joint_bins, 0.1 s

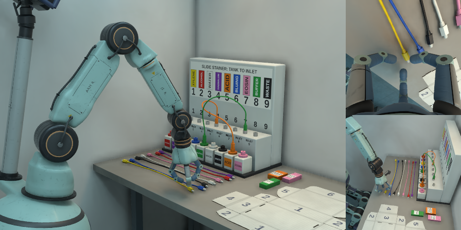R joints 15 19 120 13 22 39, 415 -110 35, 16 -1 -99, 41 -91 7, 32, tips 0 -24 133, 21 12 133, -21 12 133. Torso joints 150. Base. Camera -595 -1218 610, 63 75 -21, 76 -65 0

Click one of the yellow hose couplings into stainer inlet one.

128 129 128 128 127 128 57 128 128 128 128 128 128 128 128 128 128 128 128 128
